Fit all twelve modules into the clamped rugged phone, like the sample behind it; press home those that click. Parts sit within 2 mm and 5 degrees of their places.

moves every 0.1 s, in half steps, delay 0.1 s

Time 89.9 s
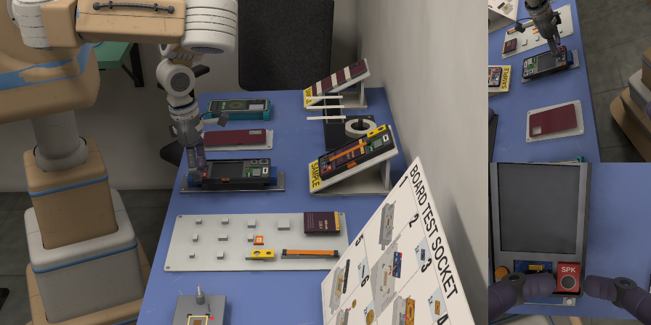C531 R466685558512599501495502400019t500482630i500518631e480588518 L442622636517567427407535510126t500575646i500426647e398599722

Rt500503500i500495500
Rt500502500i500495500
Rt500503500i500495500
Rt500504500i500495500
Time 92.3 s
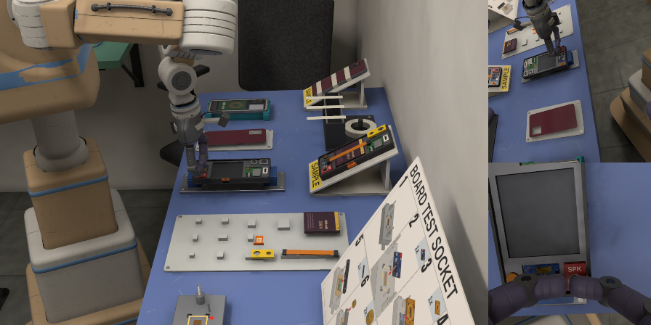C531 R467684560511599505478507403004t500489629i500509629e480588516 L442622636517567427407535510126t500575646i500426647e398599722

R500496531527594523500
R498496533528602529500e485510456
R498496531527600531500
R498498531523596532500
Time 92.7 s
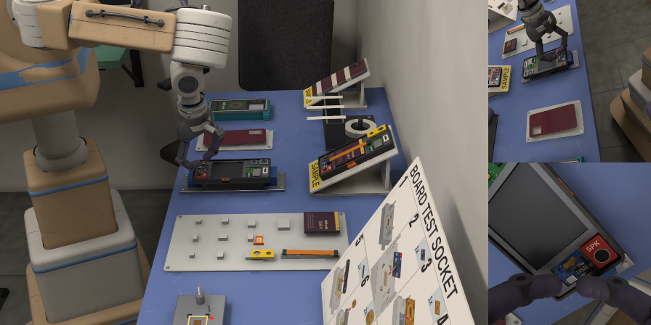C531 R467684567502598520419513442010t500486630i500512630e477590507 L442622636517567427407535510126t500575646i500426647e398599722

R497502527518584531500
R498502523514568530500
R499502515510544520500
R498502509507526513500
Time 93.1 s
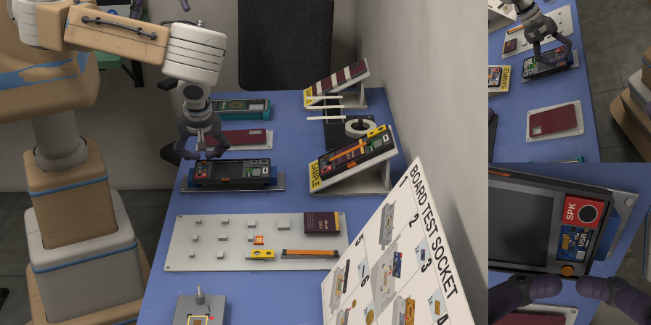C531 R467684572495595532400497496010t500486630i500513630e475594501 L442622636517567427407535510126t500575646i500426647e398599722

R497500505503512505500
hold
R498498500500500500500
R498498498
hold
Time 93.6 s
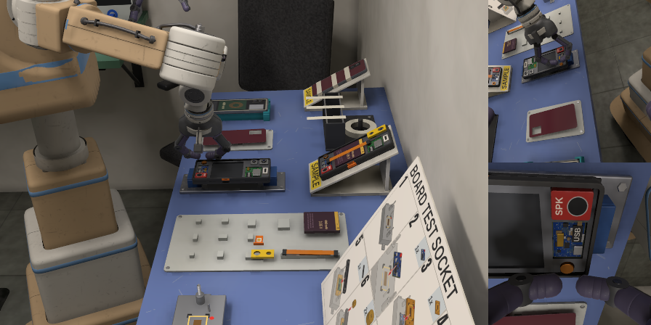C531 R467685573494594535400493504010t500486630i500513630e474595500 L442622636517567427407535510126t500575646i500426647e398599722

R498504500504504497500
R500510500507508495500
R500510498
R498506498
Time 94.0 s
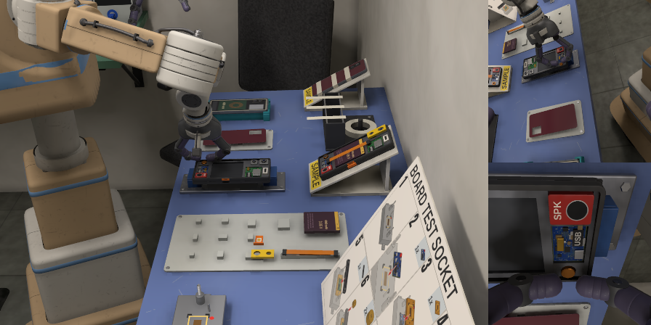C531 R467687573498593537400494507010t500486630i500513630e473597498 L442622636517567427407535510126t500575646i500426647e398599722

R498504500
R498504500
Ri500501501
hold
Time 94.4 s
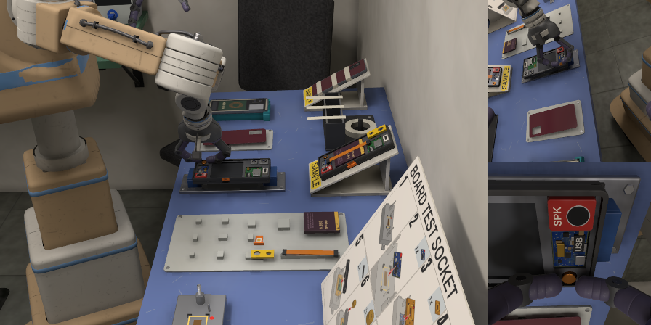C531 R467688573498593538400495507009t500486629i500512629e472598498 L442622636517567427407535510126t500575646i500426647e398599722

Rt500500501
Ri500502502
Rt500505501i500497502
hold
Ri500496501
Rt500501499i500498499
Rt500503497i500494496
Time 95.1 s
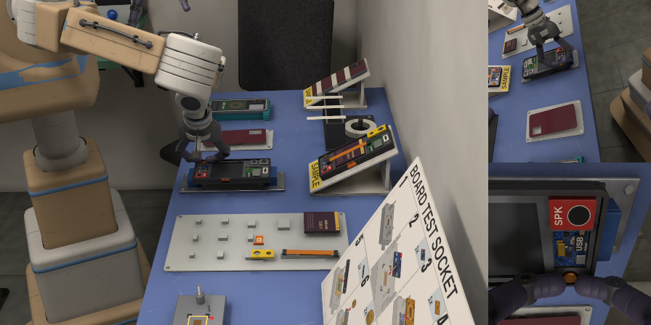C531 R467687573498593538400495507006t500489631i500511631e472597498 L442622636517567427407535510126t500575646i500426647e398599722

Rt500506495i500490493
Ri500489494
Rt500507496
hold
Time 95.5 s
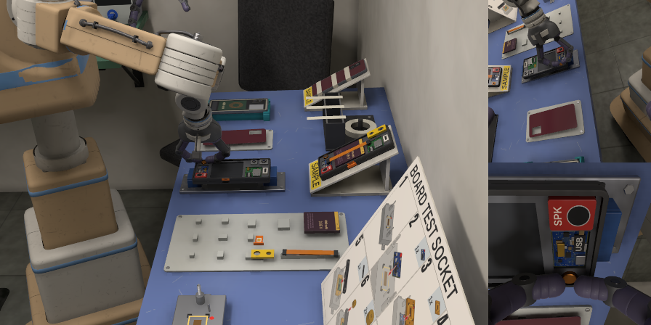C531 R467688573498593538400495507006t500488630i500511630e472598498 L442622636517567427407535510126t500575646i500426647e398599722

R498498500
R498496500
R498494500
R498490500t500505497i500493496
R498486498t500503498i500496498
R498484498
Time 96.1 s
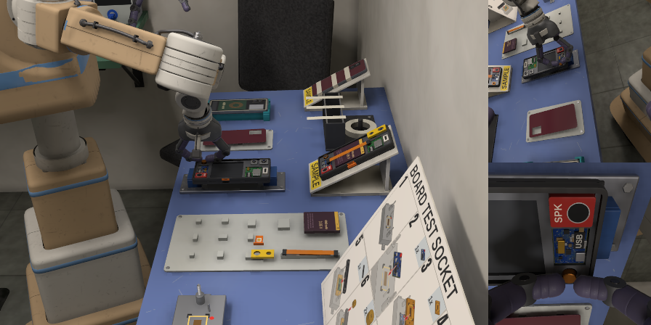C531 R467686573498593538400495507006t500488630i500511630e472597498 L442622636517567427407535510126t500575646i500426647e398599722

hold
hold
hold
R496492491
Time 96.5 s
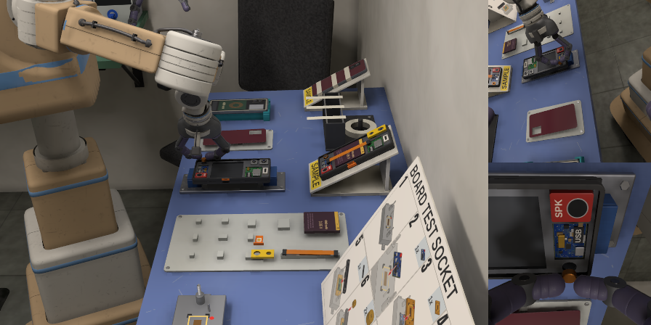C531 R467685573498593538400495507006t500488630i500511630e472596497 L442622636517567427407535510126t500575646i500426647e398599722

R496486478
R497484462
R497486445
R496490427e457482435
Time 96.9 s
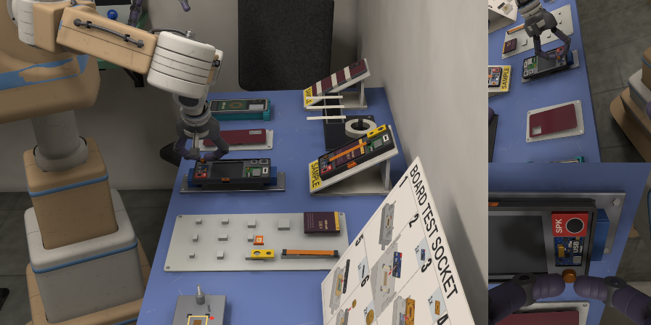C531 R467683567498593538400495507006t500488630i500511630e470595493 L442622636517567427407535510126t500575646i500426647e398599722

R493494416e445480427
R496496407
R495496403
R494498397
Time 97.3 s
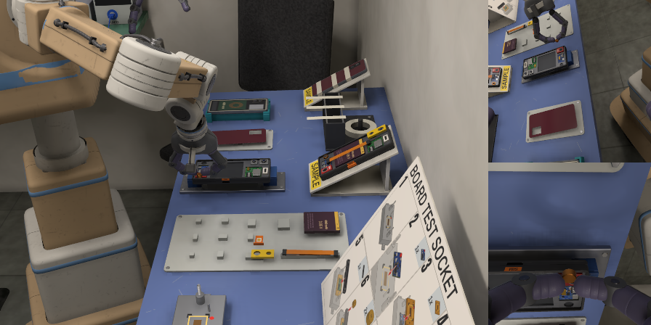C531 R466682549498592538400495507006t500488630i500511630e458591477 L442622636517567427407535510126t500575646i500426647e398599722

R493502395500498500500
R496506397
R494506399
R496508407
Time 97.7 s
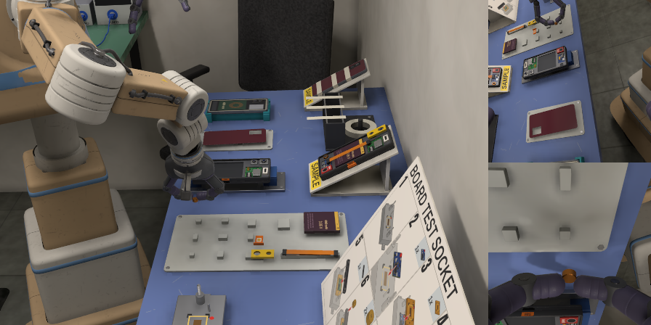C531 R465683527497592538400495506006t500488630i500511630e440588465 L442622636517567427407535510126t500575646i500426647e398599722

R495510415498500498500
R497514423
R495516436
R496518448
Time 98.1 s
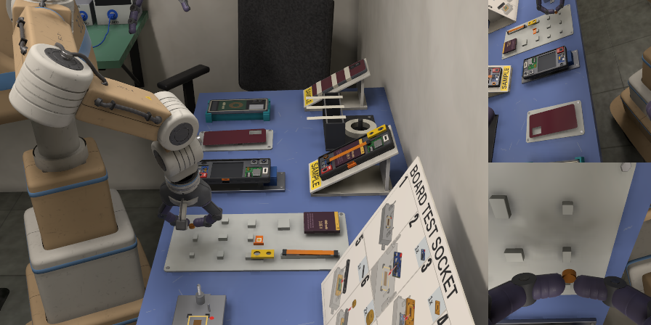C531 R465686509498592538400495506006t500488630i500511630e429586461 L442622636517567427407535510126t500575646i500426647e398599722

R496518458e498506498
R497520474e502508502
R497518486
R497510495
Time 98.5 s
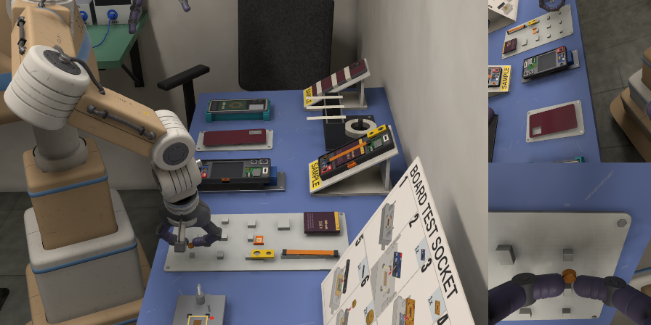C531 R464691501498593538400495506006t500488630i500511630e428587460 L442622636517567428407535510126t500575646i500426647e398599722

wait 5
R498496502
hold
hold
hold
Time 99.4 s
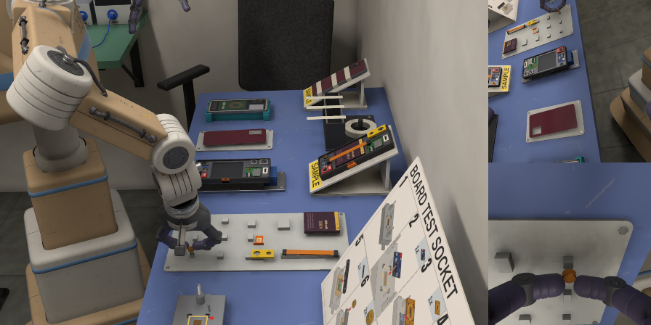C531 R464692501498593538400495506006t500488630i500511630e428587461 L442622636517567428407535510126t500575646i500426647e398599722

R498502500
R498506498
R498506500
R498504500
hold
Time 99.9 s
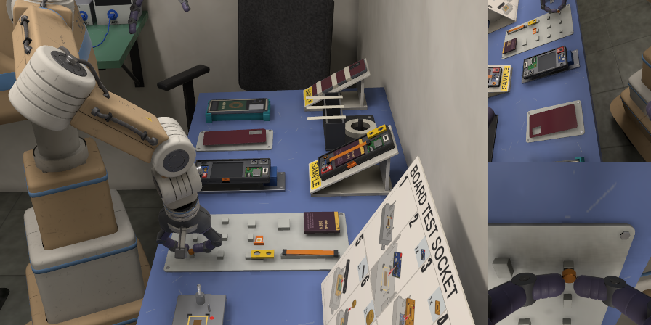C531 R464693501498593538400495506006t500488630i500511630e429587461 L442622636517567428407535510126t500575646i500426647e398599722

hold
hold
R498498502t500502499i500498499
Rt500500501i500499500
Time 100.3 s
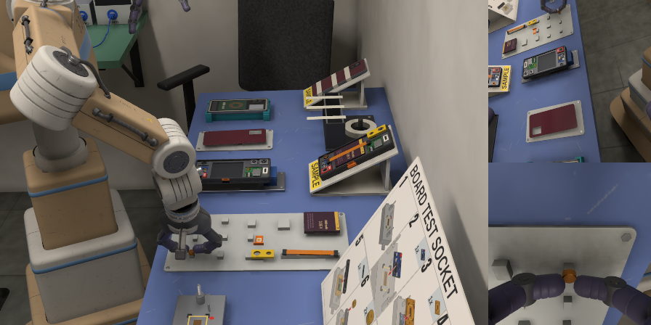C531 R464694501498593538400495506006t500488630i500511630e430588461 L442622636517567428407535510126t500575646i500426647e398599722

Rt500498500i500502500
R496498501t500495500i500505500
Rt500494500
Rt500496500i500504500
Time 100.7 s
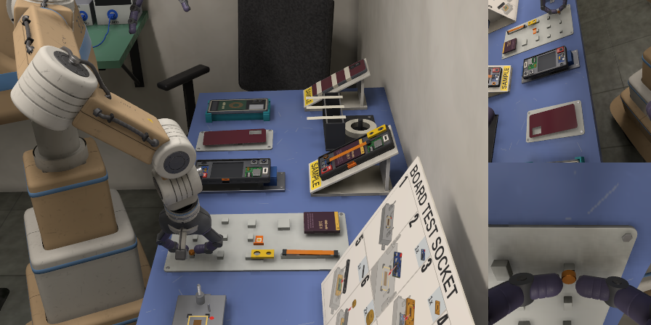C531 R464694501498593538400495506012t500485630i500513630e430588461 L442622636517567428407535510126t500575646i500426647e398599722

hold
hold
R498498500504502497500
R498498500511508496500
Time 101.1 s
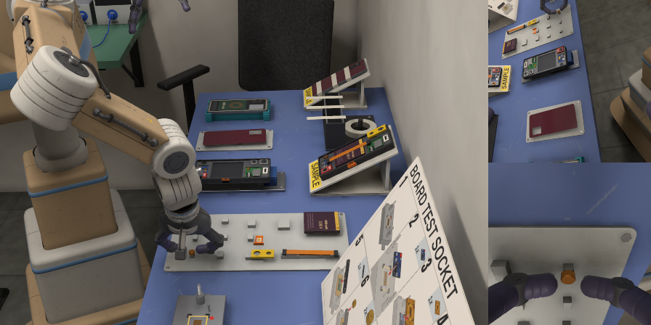C531 R464694501498593538400495507017t500482630i500516630e430588461 L442622636517567428407535510126t500575646i500426647e398599722

R496500501519514494500
R496502501525518491500
R498502500528522488500e493494495
R498500500528524488500
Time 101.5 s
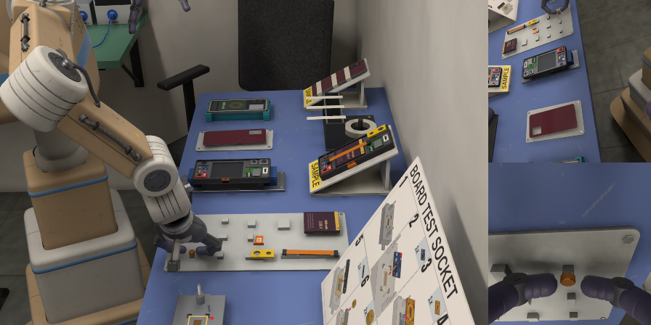C531 R464695501507586551401499517017t500482630i500516630e427587460 L442622636517567428407535510126t500575646i500426647e398599722

R496502501528522488500e517504503
R498502500530522488500
R496502501528522488500
R498502500526522489500
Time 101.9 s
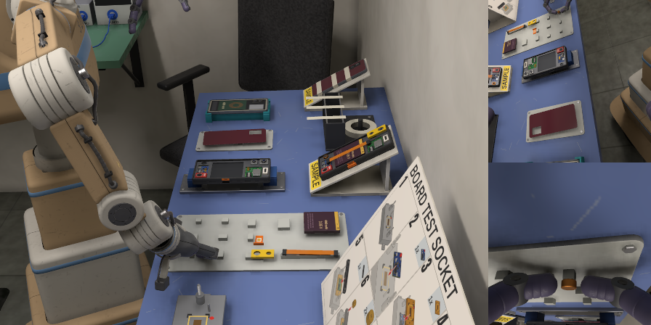C531 R465695501523573565405501533017t500482630i500516630e429588461 L442622636517567427407535510126t500575646i500426647e398599722

R498498500524518489500
R495496507523514491500i500501500e531566524
R495496507515512495500
hold
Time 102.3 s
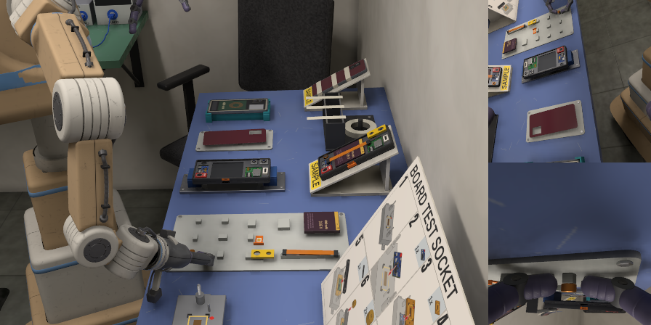C531 R465696502535560572410500543017t500482630i500517630e438599466 L442622636517567428407535510126t500575646i500426647e398599722

R498496502502502498500
hold
hold
R500496502t500505500i500495500
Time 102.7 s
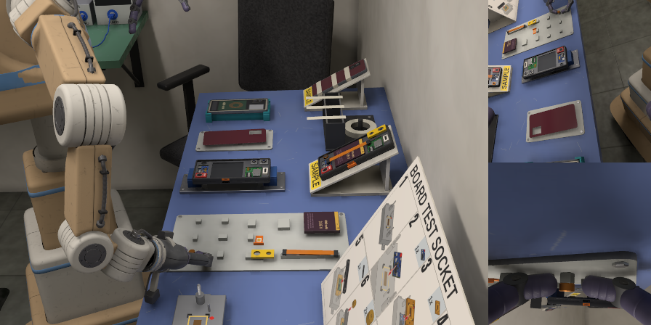C531 R465695502537559572411500545018t500482630i500517630e438601466 L442622636517567428407535510126t500575646i500426647e398599722

R501494504
R500496502t500505500
Rt500504500i500495500
Rt500499499i500499499
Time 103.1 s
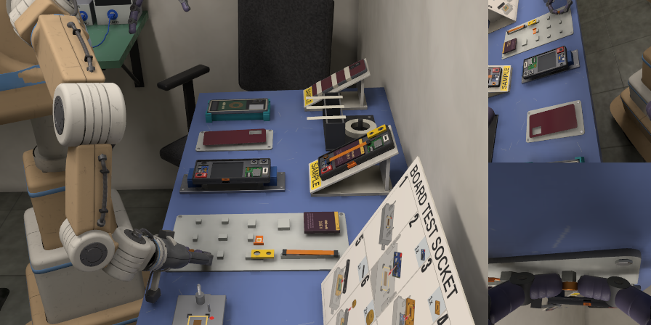C531 R465695502537559572411500545009t500487630i500513631e438601466 L442622636517567427407535510126t500575646i500426647e398599722

R498496502t500500498i500496498
R498490502t500502497i500493496
R498482500t500504497
R498470498t500505498i500493497
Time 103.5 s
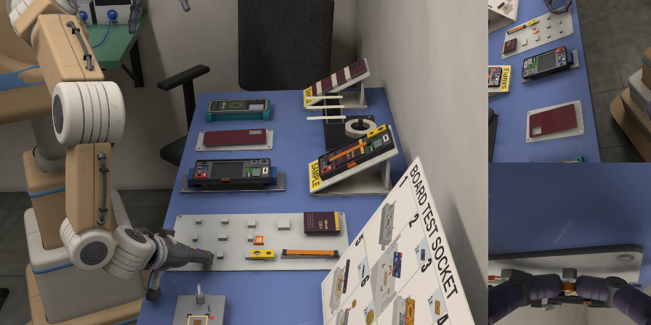C531 R466694502537559572411500545008t500487629i500511630e438600466 L442622636517567428407535510126t500575646i500426647e398599722

R498464500
R496472503
hold
hold
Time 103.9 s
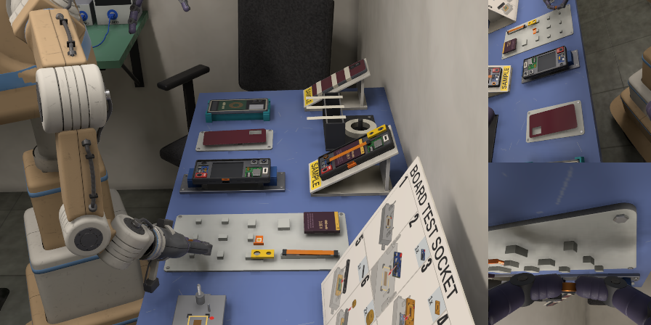C531 R465689502537559572411500545007t500487629i500511630e434593463 L442622636517567427407535510126t500575646i500426647e398599722

hold
R498486500506508509500
R496474501510516520500
R496472499517528535500e484472491
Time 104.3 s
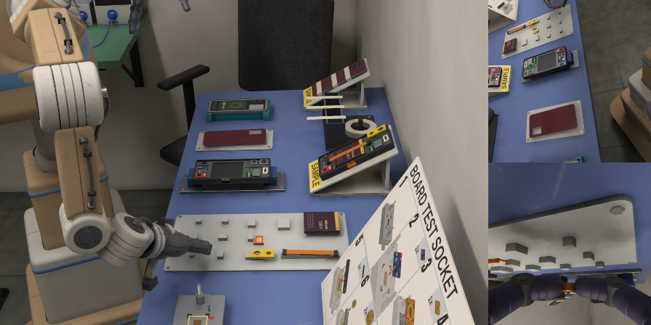C531 R465688502537558572413495549007t500487629i500511630e433591463 L442622636517567428407535510126t500575646i500426647e398599722

R496476499526540548500e493478495
R496480499530548559500e496486499 Le502502500
R494484499534552567500
R493486497536556570500
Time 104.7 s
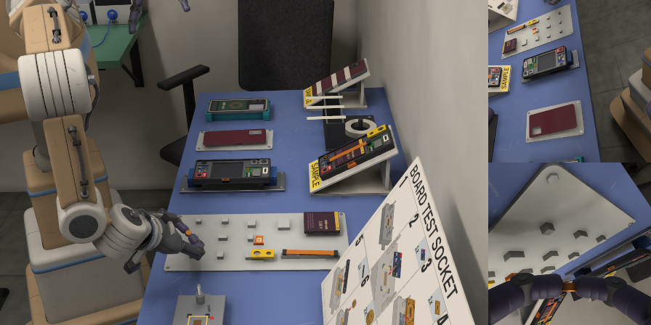C531 R465683501537559572440456567007t500487629i500511630e430586461 L442622636517567427407535510126t500575646i500426647e398599722

R495488497539562574500
R493494497543564575500e509508502
R491496496550568576500
R491500496555568573500
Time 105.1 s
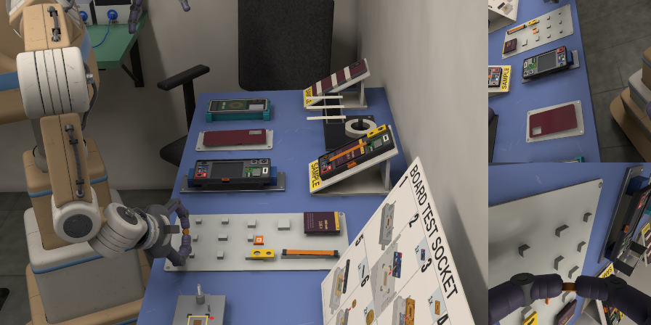C531 R464682501538557573506420560007t500487629i500511630e430586461 L442622636517567428407535510126t500575646i500426647e398599722

R493502495559568570500e519562513 Le502500498
R491504498563564569500e504574511
R489506498563560563500e485580509
R492508500557548550500e467570507
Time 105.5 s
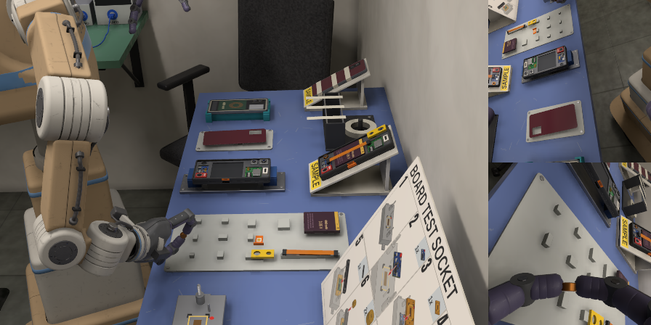C531 R463683500547547575565424507007t500487629i500511630e433597463 L442622636517567428407535510126t500575646i500426647e398599722

R492508500549538541500e451554500
R491506496544532536500e445542499
R493508495548532537500e438550504
R493514497558532544500e424562515
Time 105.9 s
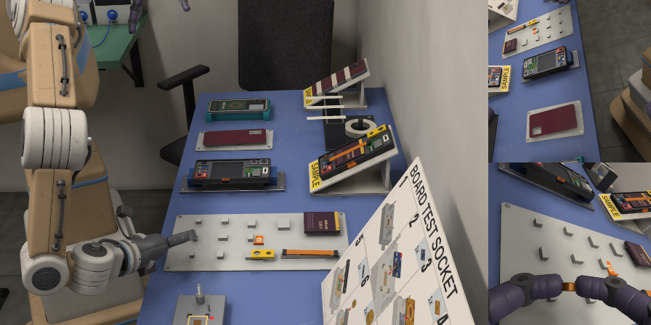C531 R462685499555535576580452464007t500487629i500511630e424609464 L442622636517567427407535510126t500575646i500426647e398599722

R493514497555528542500e423560522
R495514497548524537500e429550524
R497514496534518526500e445540521
R497514496518510511500e464530522
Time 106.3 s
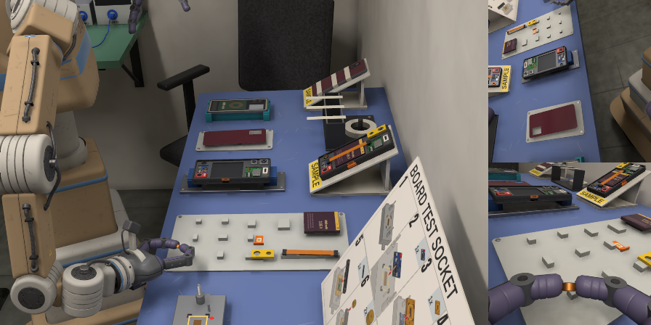C531 R461688498561523576578495438007t500487629i500511630e409621468 L442622636517567427407535510126t500575646i500426647e398599722

R498514498e479526518
R498516500e489522515
R498512500500500500500
hold
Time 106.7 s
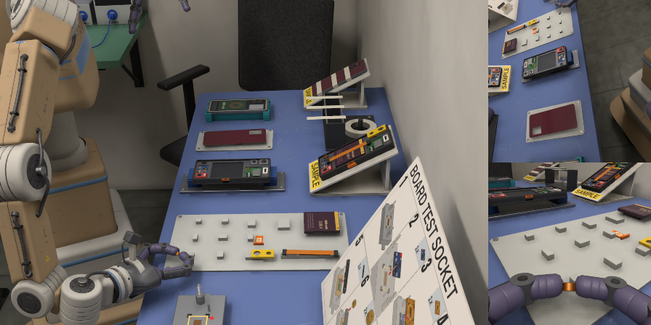C531 R461692498563520575577500436007t500487629i500511630e403627472 L442622636517567428407535510126t500575646i500426647e398599722

hold
hold
hold
R498504500
R498510500
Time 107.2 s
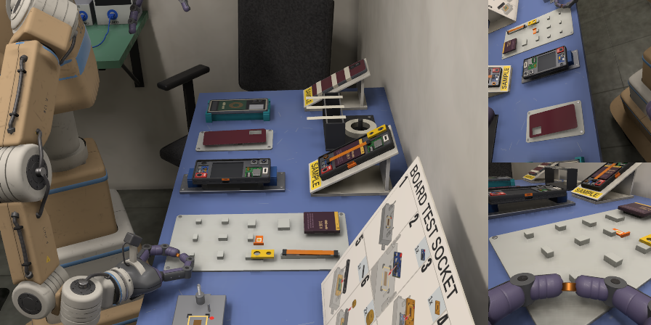C531 R461692498563521575577500436007t500487629i500511630e402628472 L442622636517567428407535510126t500575646i500426647e398599722

R498510500
R498506502e496500501
Re497494496
hold
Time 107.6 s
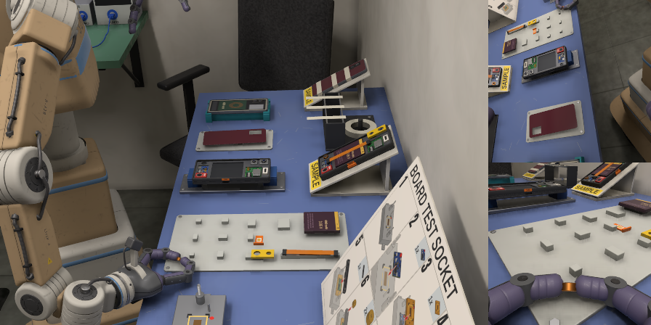C531 R461695498563520575577500436007t500487629i500511630e402630474 L442622636517567428407535510126t500575646i500426647e398599722

hold
Rt500503499i500494497
Rt500501500i500498499
Rt500499500i500501500
Rt500497499i500503500
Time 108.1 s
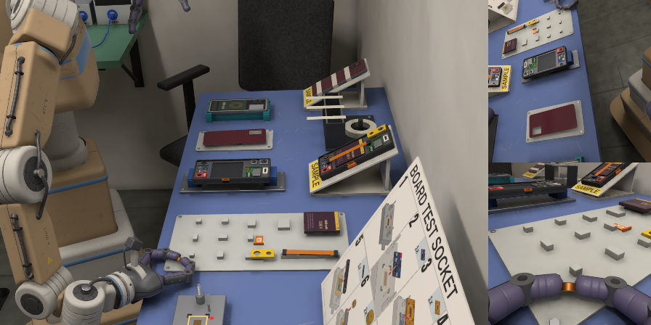C531 R461695498563520575577500436007t500487630i500511630e402630474 L442622636517567428407535510126t500575646i500426647e398599722

Rt500495499i500505500
Rt500494500i500507500
Rt500496501
hold
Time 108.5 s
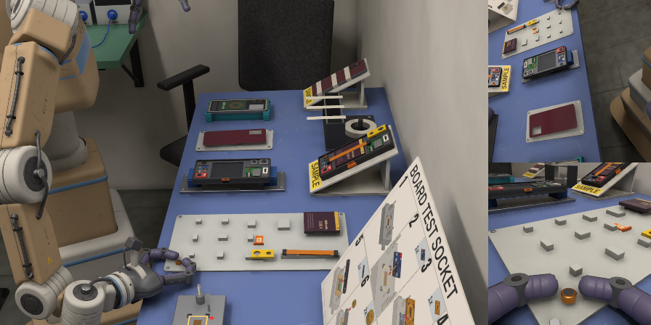C531 R461695498563521575577500436017t500482629i500516630e402630474 L442622636517567428407535510126t500575646i500426647e398599722

hold
hold
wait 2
R498482500498502500500t500502499i500499500
R498470500492500500500t500504499i500496499
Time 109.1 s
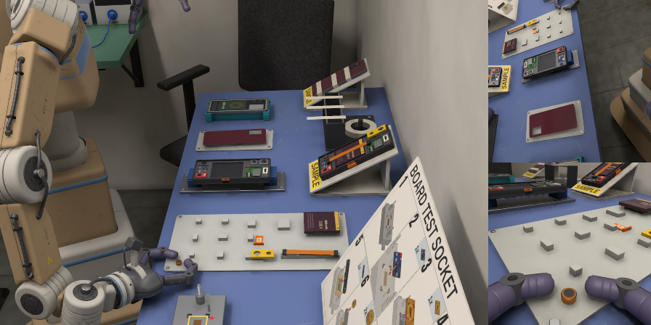C531 R461695498563521575577500436023t500480630i500519630e402630474 L442622636517567428407535510126t500575646i500426647e398599722

R498468500476496493500t500502500i500499500
R498476500460494483500t500502499i500497499
R496480501442488477500t500502501i500497501
R496484501430482475500t500500499i500498500
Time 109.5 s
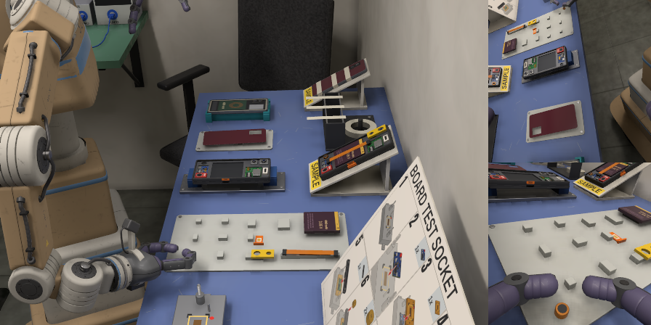C531 R461690498563532571578481440017t500483629i500517630e408616465 L442622636517567428407535510126t500575646i500426647e398599722

R496488501419474473500t500502499i500495498
R496490503411464473500t500500499i500499500
R496492503407456474500t500502500i500496499
R496494501403448474500t500500501i500500501e582424522 Le502498500
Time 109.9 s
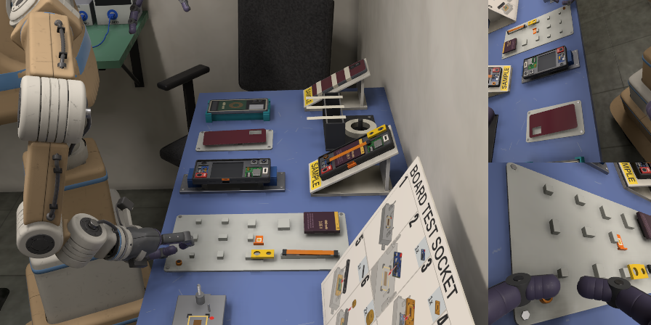C531 R460688497558560556579441482012t500485629i500513629e427596461 L442622636517567428407535510126t500575646i500426647e398599722

R496498499404440480500i500501501
R498498498407434486500
R496500503415430491500i500502501
R496502503422428495500t500500501
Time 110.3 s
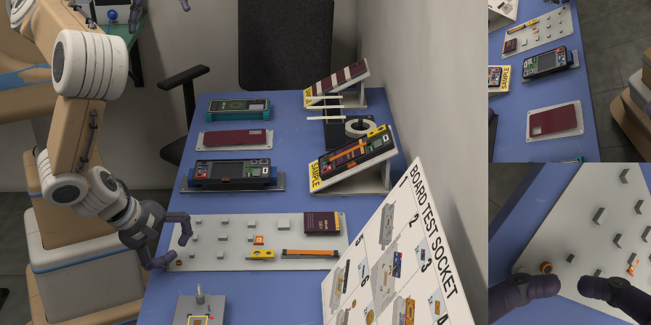C531 R460689496548583530561444556012t500485629i500514630e442582466 L442622636517567428407535510126t500575646i500426647e398599722

R496504501431430500500
R498504500441432502500
R498504500453438501500
R496506499465448499500
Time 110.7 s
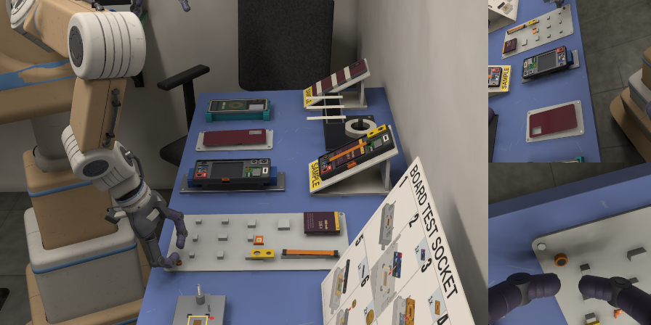C531 R460691496539592510521481596013t500485630i500515631e448576470 L442622636517567428407535510126t500575646i500426647e398599722

R496508499479464498500
R496508501490478500500
R498504500496490501500
R498500502500496500500
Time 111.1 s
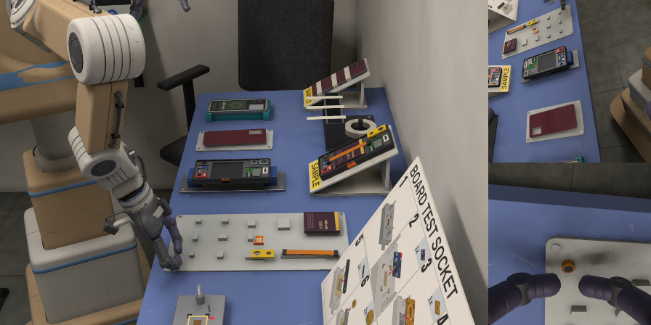C531 R459693495537593506497495600013t500485630i500515631e448578470 L442622636517567428407535510126t500575646i500426647e398599722

hold
hold
R496502501
R498508498
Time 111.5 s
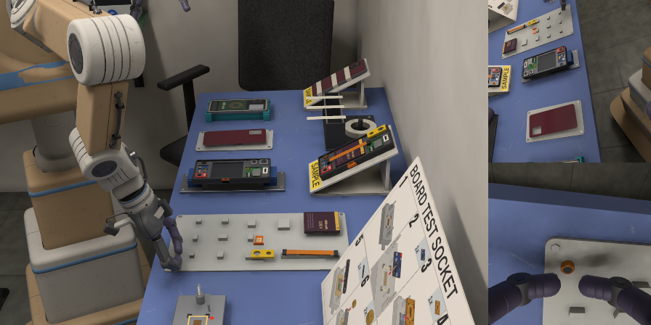C531 R459693495537593506496494600013t500485630i500515631e448578470 L442622636517567427407535510126t500575646i500426647e398599722

R498510498
R498506500
hold
hold
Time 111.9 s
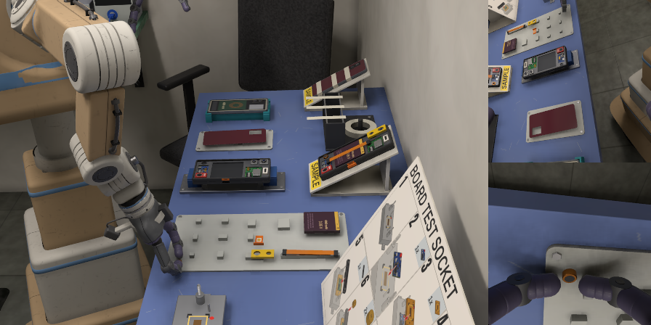C531 R459696495537593507496494600013t500485630i500515631e446580468 L442622636517567428407535510126t500575646i500426647e398599722

hold
Rt500505500i500495500
hold
Rt500505500i500495500
Rt500504500i500495500
R496498501t500500499i500497498
